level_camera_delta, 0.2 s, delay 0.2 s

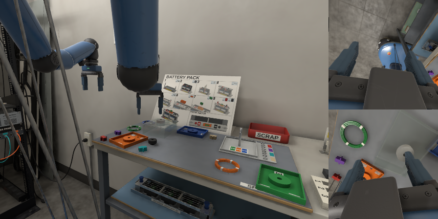R -59 157 729, 0 100 0, 98 0 18, 83. L -391 84 942, 0 100 0, 94 0 -33, 94. Base. Camera 261, 1 20 98, 100 -3 0

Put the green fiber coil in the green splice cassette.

R434534526501461501496 L500500500 B500500500
